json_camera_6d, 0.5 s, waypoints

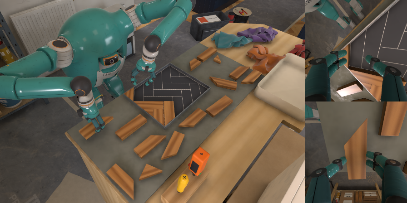R -251 99 923, -2 65 76, 75 51 -42, 44, tips 0 -31 145, 12 30 147, -12 30 147. L -57 -97 1083, -24 64 73, 97 14 20, 45, tips 0 32 146, 12 -30 146, -12 -30 146. Base. Camera 841, 1 -66 -76
{"right": {"position": [-0.251, 0.099, 0.923], "rotation": [0.665, -0.560, 0.494, 0.746, 0.514, -0.423], "gripper": 0.044, "thumb": [0.000, -0.031, 0.145], "index": [0.012, 0.030, 0.147], "middle": [-0.012, 0.030, 0.147]}, "left": {"position": [-0.057, -0.097, 1.083], "rotation": [-0.021, -0.757, 0.653, 0.970, 0.144, 0.198], "gripper": 0.045, "thumb": [0.000, 0.032, 0.146], "index": [0.012, -0.030, 0.146], "middle": [-0.012, -0.030, 0.146]}, "base": [0.000, 0.000, 0.000]}

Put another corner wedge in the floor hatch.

{"right": {"position": [-0.186, 0.031, 0.969], "rotation": [0.459, -0.667, 0.587, 0.884, 0.410, -0.225], "gripper": 0.029, "thumb": [0.000, -0.018, 0.142], "index": [0.012, 0.019, 0.145], "middle": [-0.012, 0.019, 0.144]}, "left": {"position": [0.112, -0.172, 1.150], "rotation": [-0.047, -0.754, 0.655, 0.986, 0.068, 0.150], "gripper": 0.046, "thumb": [0.000, 0.032, 0.145], "index": [0.012, -0.030, 0.146], "middle": [-0.012, -0.031, 0.146]}, "base": [0.000, 0.000, 0.000]}
